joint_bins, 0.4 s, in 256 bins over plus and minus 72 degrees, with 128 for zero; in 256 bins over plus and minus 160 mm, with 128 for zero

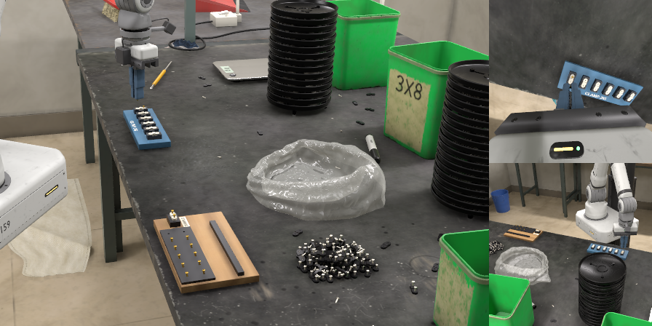R joints -72 21 114 0 45 -167, 205 444 826, 0 -1 -100, 86 -51 1, 4. Torso joints 356. Camera 919 -1003 1385, -27 87 -42, 95 31 3

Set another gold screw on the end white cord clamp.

128 129 129 128 126 128 0 128
